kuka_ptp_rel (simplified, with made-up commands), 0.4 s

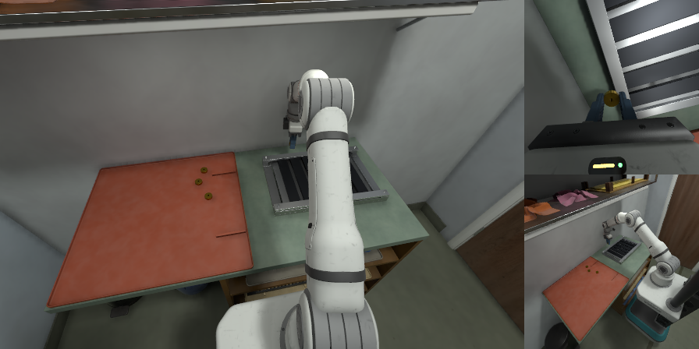R joints 11 52 68 0 60 -87, 724 -132 904, 0 0 -100, -97 24 0, 27. Torso joints 488. Base. Camera 2 135 1519, 67 -13 -73, -19 -98 0

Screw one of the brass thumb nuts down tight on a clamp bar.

PTP_REL {A1 7.64, A2 2.80, A3 -5.72, A4 0.24, A5 3.12, A6 -23.78}
GRIP(0.0)
